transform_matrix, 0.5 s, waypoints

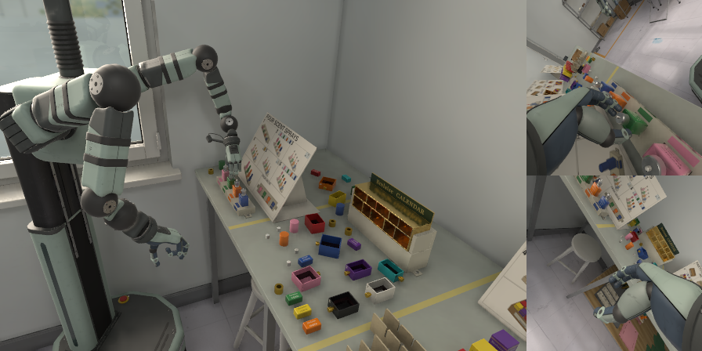R 384 -239 100, 0 -1 -100, 74 68 -1, 48, tips 13 9 105, 20 69 105, 6 70 105, -8 33 55. L 432 291 78, 0 -1 -100, -43 90 -1, 32, tips 11 -15 104, 20 -58 105, 5 -60 105, -8 -34 54. Base. Camera 710 -904 708, -11 88 -46, 99 14 2
right matrix: -0.676 0.737 -0.004 0.384 0.737 0.676 -0.006 -0.239 -0.002 -0.007 -1.000 0.100; gripper: 0.048; thumb: 0.013 0.009 0.105; index: 0.020 0.069 0.105; middle: 0.006 0.070 0.105; ring: -0.008 0.033 0.055
left matrix: -0.905 -0.426 -0.003 0.432 -0.426 0.905 -0.011 0.291 0.007 -0.009 -1.000 0.078; gripper: 0.032; thumb: 0.011 -0.015 0.104; index: 0.020 -0.058 0.105; middle: 0.005 -0.060 0.105; ring: -0.008 -0.034 0.054
base: 0.000 0.000 0.000

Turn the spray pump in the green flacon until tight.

right matrix: -0.675 0.737 -0.003 0.384 0.737 0.675 -0.006 -0.239 -0.002 -0.006 -1.000 0.100; index: 0.020 0.068 0.105; ring: -0.008 0.034 0.055
left matrix: -0.795 -0.606 -0.004 0.432 -0.606 0.795 -0.007 0.291 0.007 -0.003 -1.000 0.078; gripper: 0.027; thumb: 0.013 -0.020 0.104; ring: -0.008 -0.034 0.055
